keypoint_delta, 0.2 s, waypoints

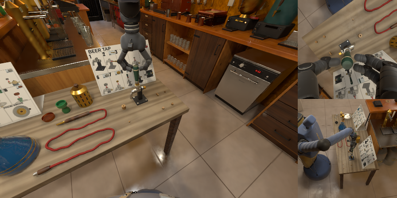R -69 311 528, 0 100 0, -100 0 9, 33, tips 0 -29 158, 15 27 160, -15 27 160. Head 2 45. Camera 541, 0 71 71, 100 0 0

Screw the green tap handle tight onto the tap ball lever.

R501500501493500522507500478t500501500i500500500m500500500
